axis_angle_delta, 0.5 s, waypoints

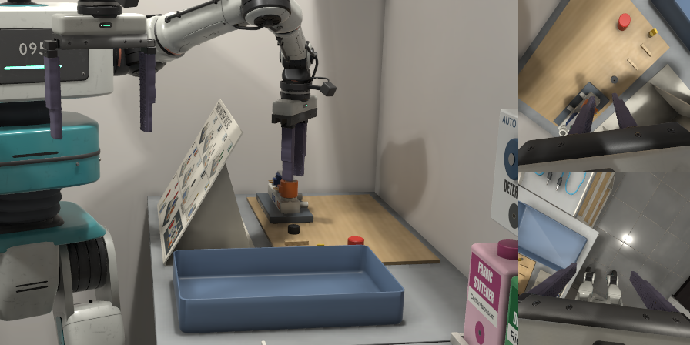R 440 23 332, 0 0 -100, 0 -100 0, 128. L 111 571 132, -1 1 -100, 52 -86 -1, 41. Base. Camera 1617 -382 566, -84 48 -24, 49 87 2

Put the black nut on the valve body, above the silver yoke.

right position: 0.0 0.0 0.0
left position: 4.0 -1.9 -6.3; rotation: -0.02 -0.02 1.00 23.8
base: 0.0 0.0 0.0
